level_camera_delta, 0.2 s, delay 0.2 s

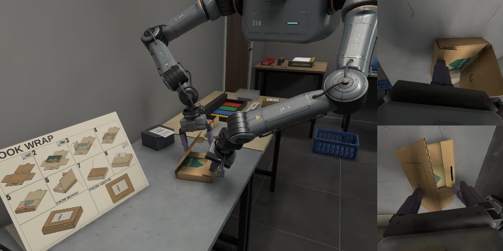R 28 485 945, 18 98 -12, 95 -20 -24, 94. L 80 542 883, -22 82 53, -90 -38 22, 0. Base. Camera 1392, -1 38 92, 100 2 0

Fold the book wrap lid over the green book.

R529525501495502514500 L503512501499500499501 B500500500
